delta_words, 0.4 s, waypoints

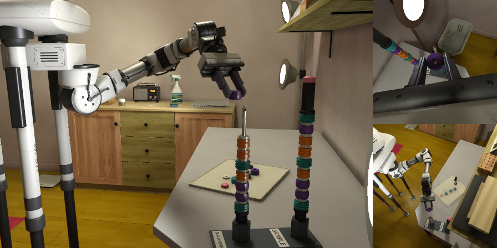R 121 109 896, 31 67 -67, -90 -1 -43, 34. Base. Camera 499, 0 21 98, 100 1 0

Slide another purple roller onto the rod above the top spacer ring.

R right 17 down 6 near 38 close 10 B500500500
